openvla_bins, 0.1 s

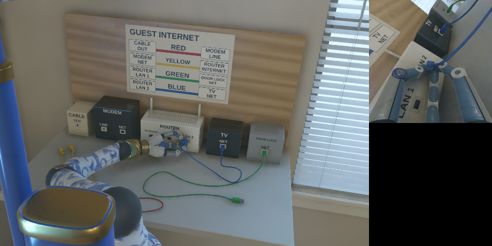R -7 77 1559, 90 -9 42, -8 92 39, 9, tips 0 -15 146, 13 4 145, 5 6 139. Base. Camera 848, 4 -88 -47

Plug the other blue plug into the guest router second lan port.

130 127 127 128 128 128 38 128 128 128 128 128 128 128 128 128 128 128 128
